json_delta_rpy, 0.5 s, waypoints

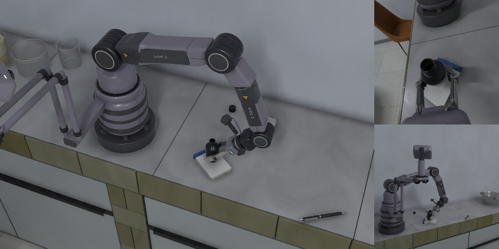R 319 -32 55, -76 -6 -65, -9 100 0, 40. Camera 698 -1028 1290, -29 63 -72, 92 39 -3

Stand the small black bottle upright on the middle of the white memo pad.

{"arm": {"position": {"x": 0.5, "y": -0.2, "z": -16.4}, "rotation": {"roll": 0.0, "pitch": -0.1, "yaw": 0.0}, "grip": 0.37}}
